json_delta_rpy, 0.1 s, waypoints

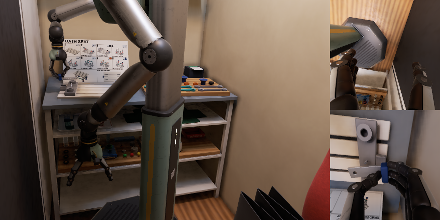R 605 -220 905, 0 -1 -100, 72 69 -1, 11, tips 0 -15 144, 23 14 146, 0 14 146, -23 14 146. L 75 251 671, 0 2 -100, 66 75 1, 126, tips 0 76 145, 23 -74 147, 0 -74 147, -23 -74 147. Base. Camera -475 990 1301, 32 -88 -35, -93 -36 6

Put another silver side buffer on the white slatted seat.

{"right": {"position": {"x": 11.3, "y": 13.0, "z": -5.6}, "rotation": {"roll": 0.1, "pitch": -0.4, "yaw": -9.5}, "grip": 0.00, "thumb": {"thumb_x": 0.0, "thumb_y": 19.9, "thumb_z": -9.5}, "index": {"index_x": 0.0, "index_y": -10.8, "index_z": -4.4}, "middle": {"middle_x": 0.0, "middle_y": -10.7, "middle_z": -4.5}, "ring": {"ring_x": 0.0, "ring_y": -11.9, "ring_z": -4.9}}, "left": {"position": {"x": -0.4, "y": -0.4, "z": 0.0}, "rotation": {"roll": -0.2, "pitch": -0.1, "yaw": -0.4}}, "base": {"forward": -0.2, "left": 0.2, "turn_left": 0.0}}
